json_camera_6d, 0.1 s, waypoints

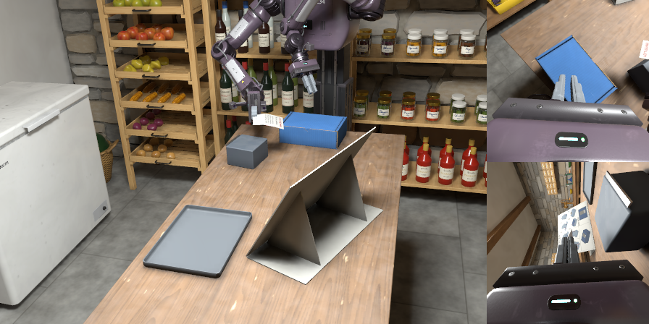R 40 -169 1903, -2 44 -90, 6 89 44, 0. L 271 -282 2041, 32 93 -19, -90 23 -36, 10. Base. Camera 1694, -6 -89 -45
{"right": {"position": [0.040, -0.169, 1.903], "rotation": [-0.998, 0.046, 0.044, 0.061, 0.895, 0.442], "gripper": 0.000}, "left": {"position": [0.271, -0.282, 2.041], "rotation": [0.293, -0.287, -0.912, -0.901, 0.235, -0.363], "gripper": 0.010}, "base": [0.000, 0.000, 0.000]}

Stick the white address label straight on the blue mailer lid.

{"right": {"position": [0.065, -0.175, 1.908], "rotation": [-0.977, 0.142, -0.159, 0.057, 0.893, 0.447], "gripper": 0.000}, "left": {"position": [0.271, -0.282, 2.041], "rotation": [0.286, -0.285, -0.915, -0.904, 0.236, -0.356], "gripper": 0.011}, "base": [0.000, 0.000, 0.000]}
